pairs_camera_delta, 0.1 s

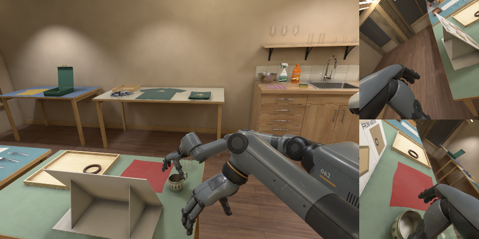R -30 263 1015, 5 93 36, -76 -20 61, 96, tips 17 -13 122, 29 106 123, 6 107 125, -18 107 121. L 77 258 549, 3 93 36, 98 -11 19, 96, tips 17 13 122, 29 -106 123, 6 -107 125, -18 -107 121. Base. Camera 704, -3 -93 -36

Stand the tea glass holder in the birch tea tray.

R: position x=+4 y=+6 z=+3 rotation rx=+0.0 ry=-0.1 rz=+0.0 thumb thumb_x=+0 thumb_y=+0 thumb_z=+0 index index_x=+0 index_y=+0 index_z=+0 middle middle_x=+0 middle_y=+0 middle_z=+0 ring ring_x=+0 ring_y=+0 ring_z=+0 | L: position x=+0 y=+0 z=+0
